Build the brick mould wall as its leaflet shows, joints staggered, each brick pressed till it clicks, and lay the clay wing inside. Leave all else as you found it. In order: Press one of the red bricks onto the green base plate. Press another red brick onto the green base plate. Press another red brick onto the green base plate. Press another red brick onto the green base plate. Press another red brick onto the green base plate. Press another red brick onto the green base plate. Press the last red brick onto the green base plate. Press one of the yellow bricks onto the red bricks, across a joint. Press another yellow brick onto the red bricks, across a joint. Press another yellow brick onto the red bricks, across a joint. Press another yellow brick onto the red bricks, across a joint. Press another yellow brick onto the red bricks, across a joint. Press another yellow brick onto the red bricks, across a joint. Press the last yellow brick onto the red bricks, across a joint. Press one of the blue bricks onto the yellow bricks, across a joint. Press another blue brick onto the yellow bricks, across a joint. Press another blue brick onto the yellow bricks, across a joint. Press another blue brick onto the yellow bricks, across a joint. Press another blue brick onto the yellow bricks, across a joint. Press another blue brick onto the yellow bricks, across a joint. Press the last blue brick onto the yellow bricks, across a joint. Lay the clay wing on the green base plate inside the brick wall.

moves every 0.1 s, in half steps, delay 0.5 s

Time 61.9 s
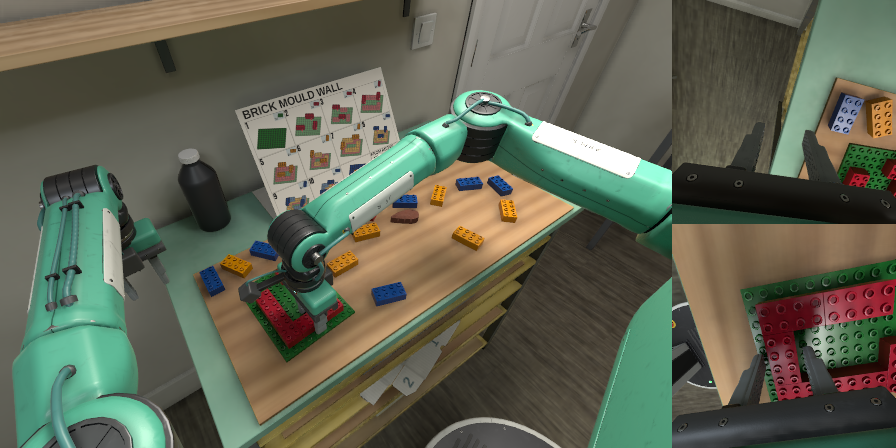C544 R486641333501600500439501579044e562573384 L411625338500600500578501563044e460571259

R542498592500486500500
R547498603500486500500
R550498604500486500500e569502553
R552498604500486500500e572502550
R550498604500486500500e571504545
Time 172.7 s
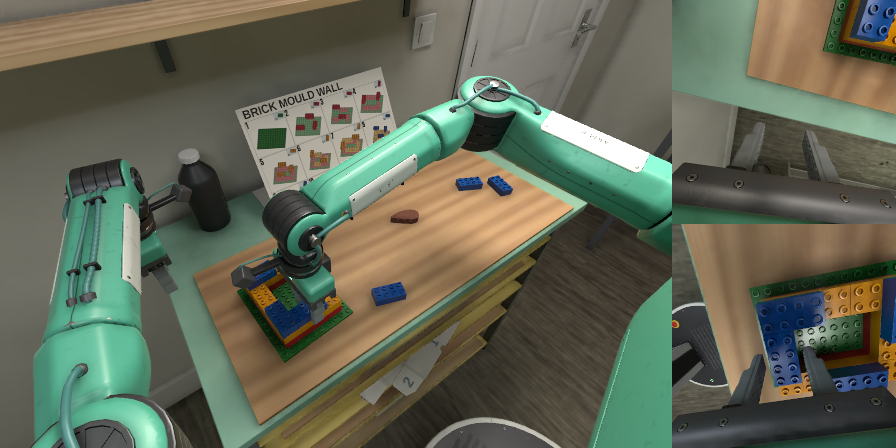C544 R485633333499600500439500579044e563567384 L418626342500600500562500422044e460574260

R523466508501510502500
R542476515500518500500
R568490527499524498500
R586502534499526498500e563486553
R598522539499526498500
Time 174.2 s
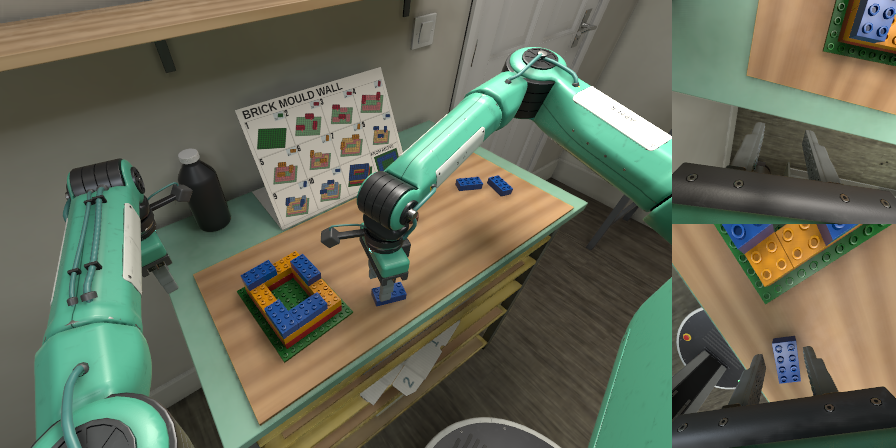C544 R520636346499600500473500596044e590563404 L418625343500600500562500422044e460574260

hold
R501498498
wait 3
R502510499
R500524500
R500532500
R502530499
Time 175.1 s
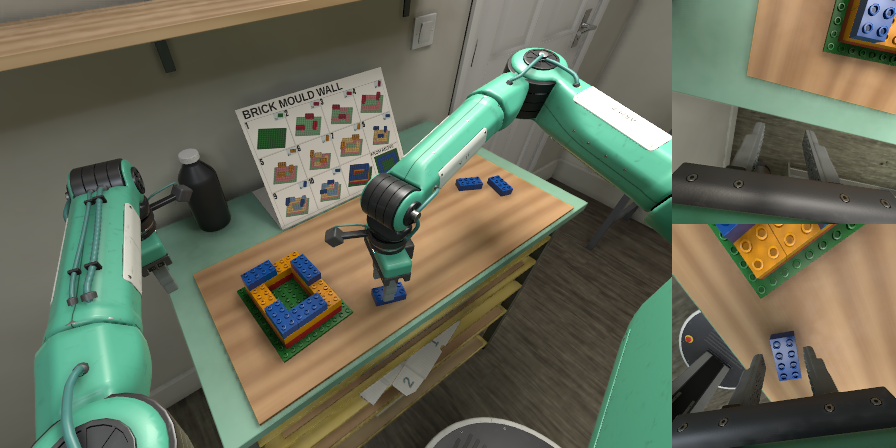C544 R521637347500600500475500597044e590564405 L418626342500600500562500422044e460574260

R504520499
R504510499501500502476
R502504499
hold
hold
hold
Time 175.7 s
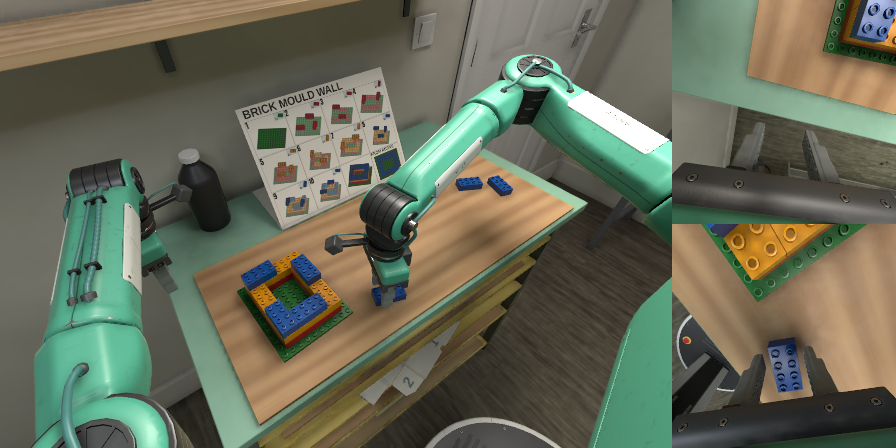C544 R520643347500600500475501597044e589567405 L418626342500600500562500422044e460574260

R500492500
R498478501500498500500
R485454504500494500500e495474491
R469436509500488500500e487470485
R447426513502486499500
R431428519500484500500
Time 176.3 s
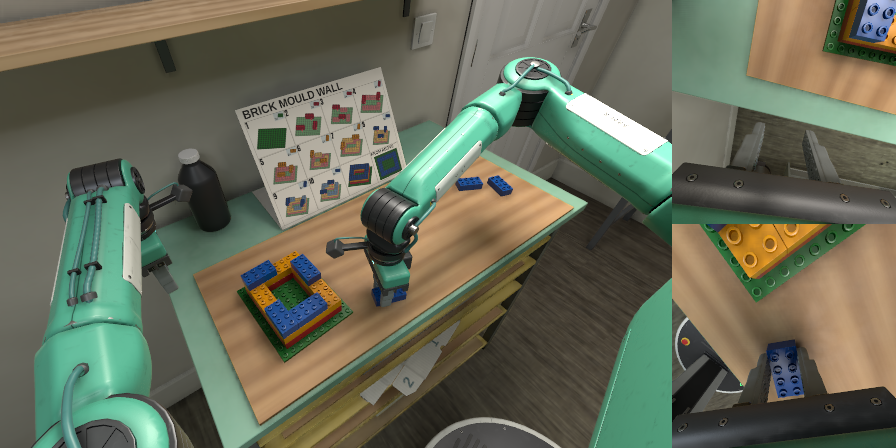C544 R520644347500600500475500597030e589568405 L418625342500600500562500422044e460574260

R421442522500484500500
R417458523501484502500
R419476521501484502500
R419490523501484502500
R419498523501484502500
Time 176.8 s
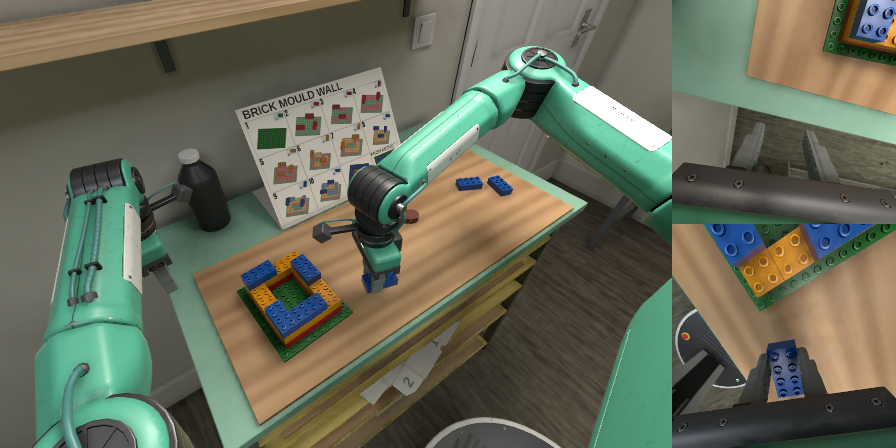C544 R514632349500600500468500595030e587562402 L418625342500600500562500422044e460574260

R419500523501484502500
R421502522502484501500
R425502521502484501500
R440510517501484502500
R458514512501486502500
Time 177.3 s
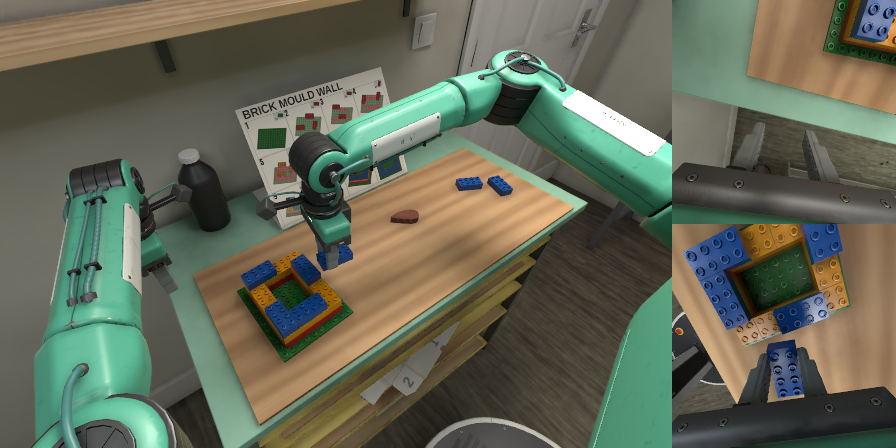C544 R492623354501600499455501589030e576562394 L418626342500600500562500422044e460574260

R477514508
R493510504501496502500
hold
hold
hold
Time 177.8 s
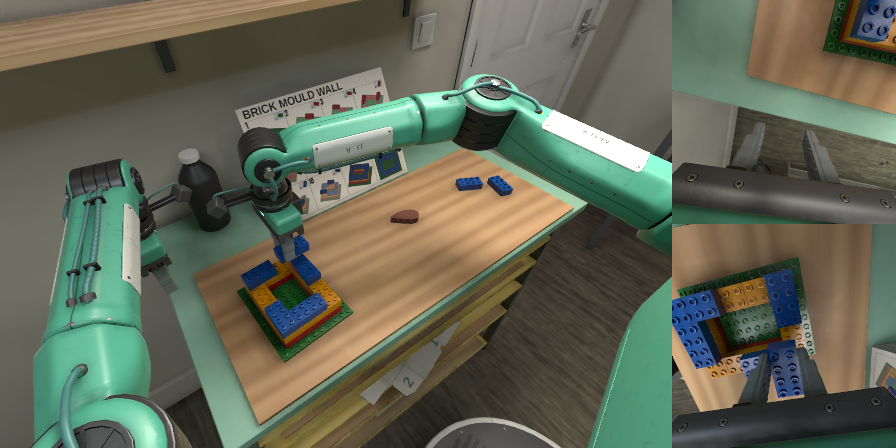C544 R472624360501600500442501581030e562567382 L418626342500600500562500422044e460574260

hold
R506500500
R509502502500502500500
R507504502
R504506501
